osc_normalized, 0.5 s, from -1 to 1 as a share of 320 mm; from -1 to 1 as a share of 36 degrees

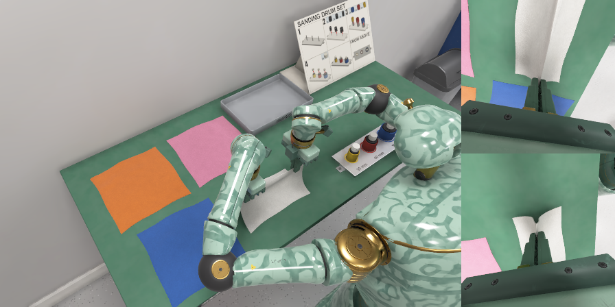R 462 113 93, 0 0 -100, -100 0 0, 3. L 463 309 93, 0 -1 -100, -100 0 0, 3. Base. Camera 27 675 958, 53 -38 -76, -58 -82 0

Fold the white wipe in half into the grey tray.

[0.125, -0.043, 0.151, -0.006, -0.181, 0.000, 0.91, 0.130, -0.043, 0.148, -0.008, -0.187, 0.000, 0.91, 0.000, 0.000, 0.000]
